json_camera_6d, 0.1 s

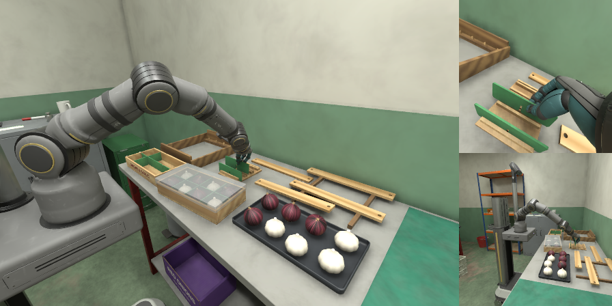R 43 38 894, -26 73 63, 73 -27 62, 0, tips 13 34 104, 17 45 105, 4 45 105. Base. Camera 1204, -4 -92 -38
{"arm": {"position": [0.043, 0.038, 0.894], "rotation": [-0.627, -0.622, 0.468, 0.734, -0.273, 0.622], "gripper": 0.000, "thumb": [0.013, 0.034, 0.104], "index": [0.017, 0.045, 0.105], "middle": [0.004, 0.045, 0.105]}, "base": [0.000, 0.000, 0.000]}

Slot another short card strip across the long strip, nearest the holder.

{"arm": {"position": [0.026, -0.004, 0.879], "rotation": [-0.679, -0.603, 0.419, 0.678, -0.295, 0.674], "gripper": 0.000, "thumb": [0.015, 0.046, 0.099], "index": [0.017, 0.035, 0.101], "middle": [0.004, 0.041, 0.103]}, "base": [0.000, 0.000, 0.000]}
